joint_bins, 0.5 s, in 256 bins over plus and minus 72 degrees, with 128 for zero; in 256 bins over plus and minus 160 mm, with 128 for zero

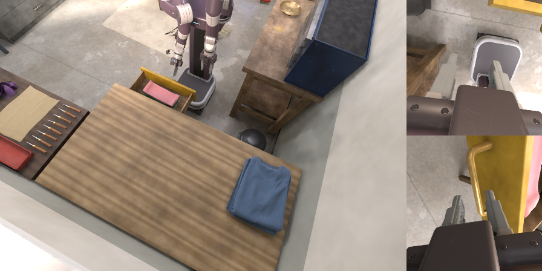R joints -51 74 35 95 36 -56 -68, 334 -23 740, 62 -1 -79, 79 0 62, 34. L joints 10 37 18 136 0 -18 -10, 308 232 912, 11 2 -99, -1 -100 -2, 49. Torso joints 796. Base. Camera 1114 518 1884, -35 -10 -93, -43 90 7

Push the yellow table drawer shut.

138 140 122 113 125 133 119 91 128 128 128 128 128 128 128 133 128 128 128 128
